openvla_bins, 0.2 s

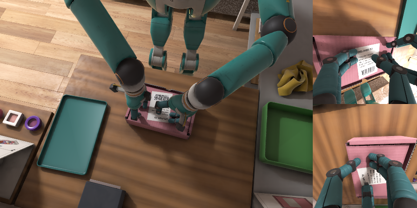R -56 19 787, 4 43 90, 26 -88 40, 18, tips 0 -19 146, 12 16 147, -12 17 147. L 32 35 769, -43 28 86, -87 -39 -30, 32, tips 0 24 145, 12 -25 147, -12 -24 147. Base. Camera 817, -1 -39 -92

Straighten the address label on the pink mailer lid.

128 128 128 128 128 128 38 128 128 128 128 129 128 128 128 128 127 128 128 128 128 128 65 128 128 128 128 128 128 128 129 127 128 128 128
